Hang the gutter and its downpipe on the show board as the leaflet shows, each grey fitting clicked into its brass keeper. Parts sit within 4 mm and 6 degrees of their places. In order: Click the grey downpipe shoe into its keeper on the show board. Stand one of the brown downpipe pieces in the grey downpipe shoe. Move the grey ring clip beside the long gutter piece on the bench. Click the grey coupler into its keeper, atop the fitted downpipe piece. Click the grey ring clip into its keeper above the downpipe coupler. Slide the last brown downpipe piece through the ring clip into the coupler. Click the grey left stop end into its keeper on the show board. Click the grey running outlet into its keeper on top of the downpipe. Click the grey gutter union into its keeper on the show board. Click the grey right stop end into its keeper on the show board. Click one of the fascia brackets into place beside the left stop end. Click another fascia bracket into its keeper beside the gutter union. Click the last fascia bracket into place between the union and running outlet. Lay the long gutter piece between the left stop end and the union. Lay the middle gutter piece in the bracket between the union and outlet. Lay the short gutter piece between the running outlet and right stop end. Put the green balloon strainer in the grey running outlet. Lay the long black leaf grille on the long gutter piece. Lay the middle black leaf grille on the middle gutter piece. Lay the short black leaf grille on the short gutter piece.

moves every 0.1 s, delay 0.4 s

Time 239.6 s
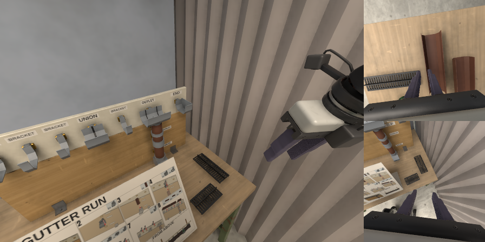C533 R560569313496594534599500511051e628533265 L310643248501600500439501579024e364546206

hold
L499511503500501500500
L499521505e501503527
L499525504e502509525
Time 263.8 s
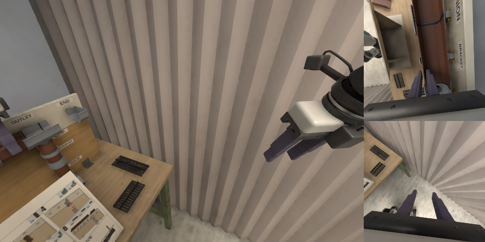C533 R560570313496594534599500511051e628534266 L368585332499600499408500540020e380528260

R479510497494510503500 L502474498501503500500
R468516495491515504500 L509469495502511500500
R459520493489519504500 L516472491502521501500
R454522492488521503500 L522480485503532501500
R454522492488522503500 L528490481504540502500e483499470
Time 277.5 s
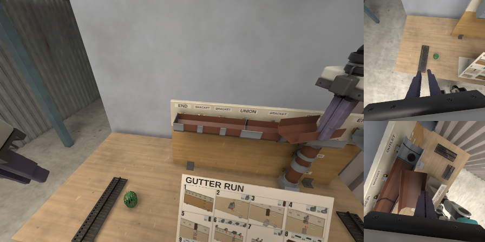C533 R598566328499600499516499401001e627530267 L422570298496594534599500512020e367528231

R554493514500511499500e489490514
R548498513501510498500e489491514
R540503511501508498500
R528512508501506498500
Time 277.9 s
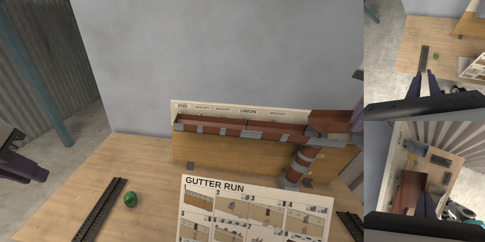C533 R620563333499600499501499400001e627528265 L422570298496594534599500512020e367528231

R515519505
R506517503
R501510502
R500504501
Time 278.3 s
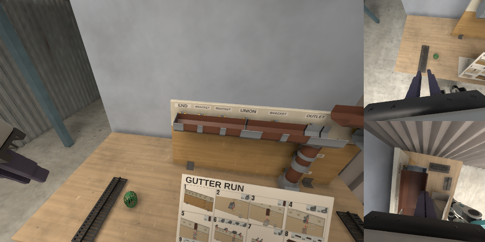C533 R642563338498600499485499401001e622524272 L422570298496594534599500512020e367528231

R500501501
R500500501500501500500
hold
R499500500
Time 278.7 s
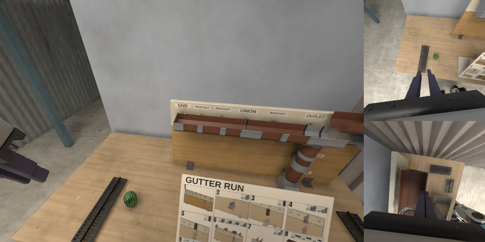C533 R645569339500600500483500401001e623527272 L422570298496594534599500512020e367528231

hold
hold
hold
R498502499496500501500
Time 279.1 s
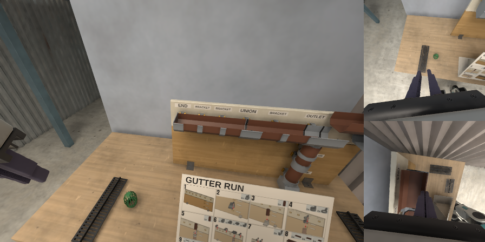C533 R645570339500600500483500402001e623527272 L422570298496594534599500512020e367528231

R497506499492500502500
R498508500493499501500
R500509499496500500500
R503508499
R504508500
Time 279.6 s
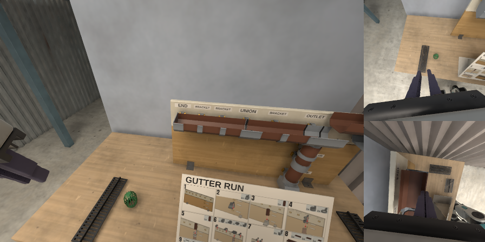C533 R645570339499600497482497402001e622527273 L422570298496594534599500512020e367528232

R503509500
R501511500
R500509502
R500506504
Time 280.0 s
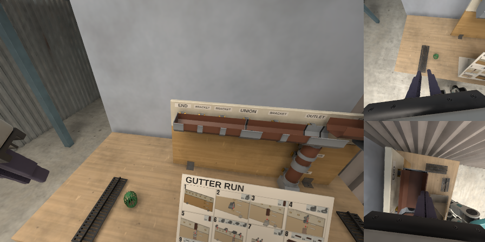C533 R645574338498599490483490402001e618527278 L422570298496594534599500512020e367528232

R500507503502500500500
R500509502504500499500
R500512501507500498500
R500513500508500499500
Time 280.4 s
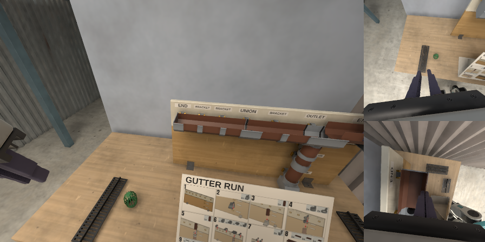C533 R645578339498599490483490402001e619529278 L422570298496594534599500512020e367528231

R499511500505500500500
R499507500502500500500
R499503500
hold
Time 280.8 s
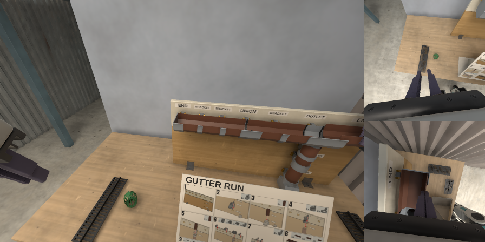C533 R645582339500600496483496402001e624532272 L422570298496594534599500512020e367528232

hold
R500501499500500500519
hold
R500500500
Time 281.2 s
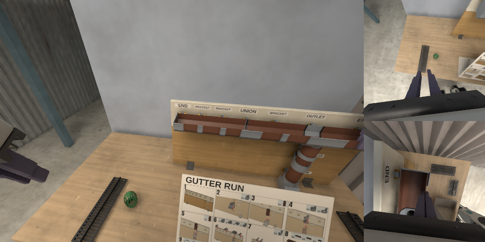C533 R645585339500600501483501401001e627534267 L422570298496594534599500512020e367528231

hold
hold
hold
hold
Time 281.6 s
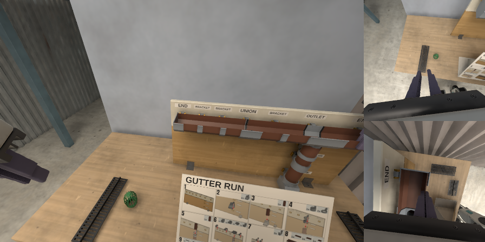C533 R645585339500600501483501401001e628534267 L422570298496594534599500512020e367528231

hold
R499487500
R498472499500499501540e496486505
R491460498500496501540
R481456496501491501540
R467465492503484503540
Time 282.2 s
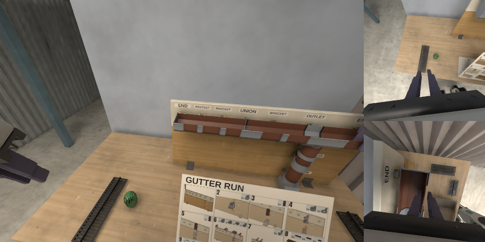C533 R645585339500600501483501401020e627534267 L422570298496594534599500512020e367528231

R455478489505479504540
R447494487505475504529
R442505486506473504500
R441510486507472504500
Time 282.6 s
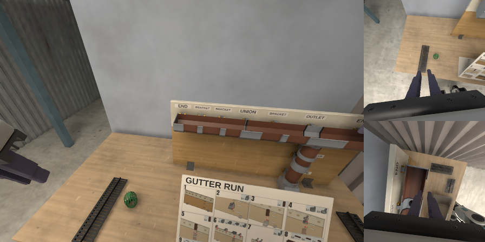C533 R641570338499600501490501401023e626529268 L422571298496594534599500512020e367528231

R441511485507472504500
R440512485507473504500
R440512486508473504500
R440512486509473503500e503502490
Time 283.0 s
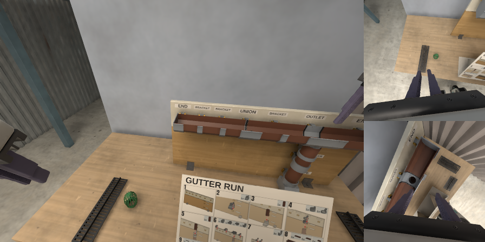C533 R619566333492599508526510404074e631532260 L422571298496594534599500512020e367528231

R440511485510473502500
R440510485510473502500
R440511486510473502500
R440512486511473501500
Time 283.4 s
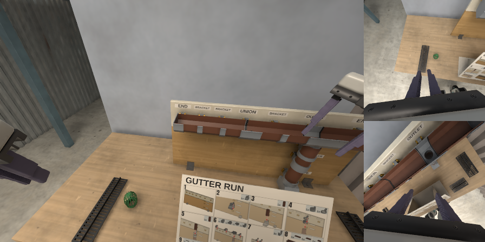C533 R593570326484597515562522424074e634536254 L422571298496594534599500512020e367528231

R440511486512474500500
R440511486513474500500
R440511486514474499500e491494521
R440511485514475499500e485491527
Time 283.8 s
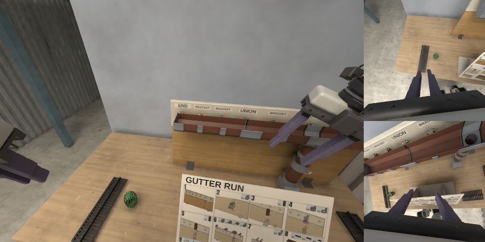C533 R567574319475594522586532459074e634536254 L422570298496594534599500512020e367528232

R440510485514475498500
R441512487514476498500
R441513488515477498500
R442517491514479497500
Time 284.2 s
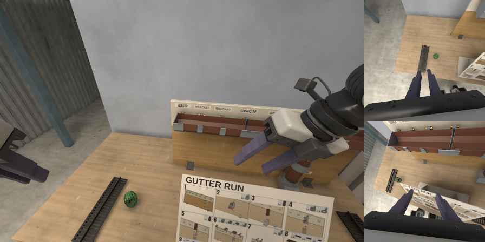C533 R545579314468590528594534497074e630534262 L422570298496594534599500512020e367528231

R443520494513481497500e452499544
R444525498513483498500e449505540
R446529502512485498500e448513535
R450533507510487498500e450519528
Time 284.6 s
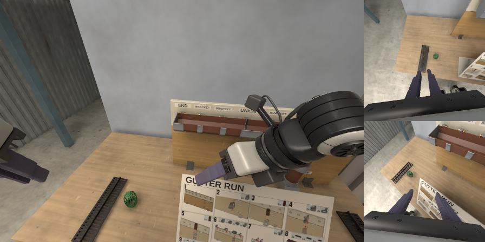C533 R516584307459584535587525542074e618531279 L422570298496594534599500512020e367528232

R453536511508490498500e454523522
R457539514506493499500e458527516
R461543518504495499500e462529510
R464545522502497500500e467530506
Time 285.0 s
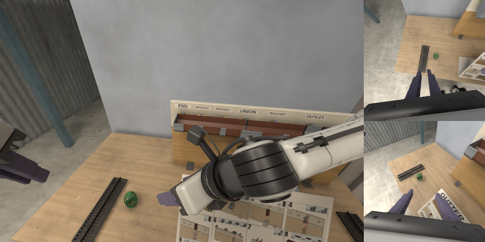C533 R494594306454580539575512565074e596533297 L422570298496594534599500512020e367528231

R468545523e470529503
R472544522e472529500
R476539521501500500500e476524499
R480533518
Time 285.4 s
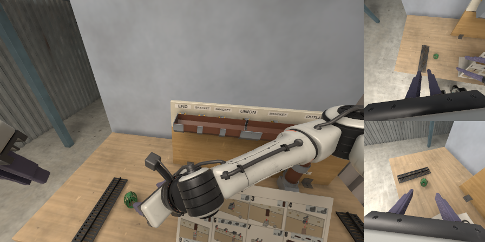C533 R472612312451577541565501576074e576544304 L422571298496594534599500512020e367528231

R485526514
R490517510
R495510506
R498505503
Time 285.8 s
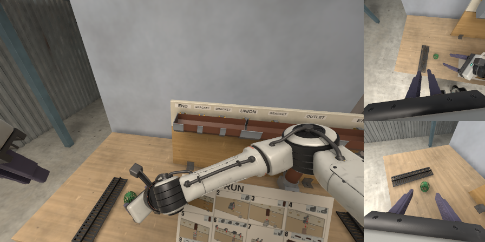C533 R461628320451577541564501577074e563555305 L422570298496594534599500512020e367528231

hold
hold
hold
R495511506
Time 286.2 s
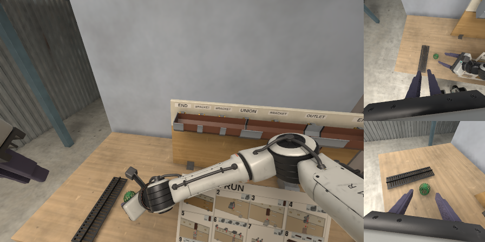C533 R454638325451577541564500577074e558560304 L422570298496594534599500512020e367528232

R490522512
R486527514
R484527514e478513493
R484526513e476510493
